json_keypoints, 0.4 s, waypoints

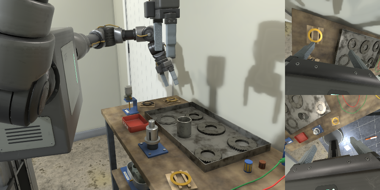R 379 -76 388, 0 0 -100, 0 -100 0, 110. L 565 495 125, 31 -25 -92, 18 -93 32, 110. Base. Camera 231 -646 465, 14 94 -32, 98 -17 -5
{"right": {"points": [379.2, -76.0, 508.3, 379.1, -11.0, 388.3, 379.1, -141.0, 388.3]}, "left": {"points": [527.8, 525.1, 235.3, 576.3, 434.0, 145.9, 553.2, 555.1, 104.6]}, "base": [0.0, 0.0, 0.000]}

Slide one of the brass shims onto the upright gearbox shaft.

{"right": {"points": [379.0, -76.3, 508.6, 378.9, -11.2, 388.6, 379.0, -141.2, 388.6]}, "left": {"points": [538.7, 540.2, 258.1, 581.3, 468.4, 150.2, 553.6, 594.3, 133.7]}}
